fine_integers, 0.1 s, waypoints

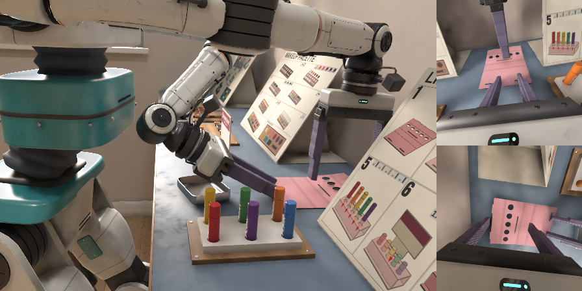R 577 -13 45, -5 -1 -100, -99 -17 5, 110. L 438 -38 18, 86 15 -49, 17 -98 0, 45. Base. Camera 347 -691 293, -3 96 -29, 100 4 4
57689,-1278,4451,23710,-20068,-497,11038,43807,-3808,1830,-26216,-2269,-15392,4482,0,0,0

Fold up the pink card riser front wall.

57859,-1215,3102,23737,-20082,-442,11038,43718,-3784,839,-26487,-2319,-15008,4473,-21,-7,1
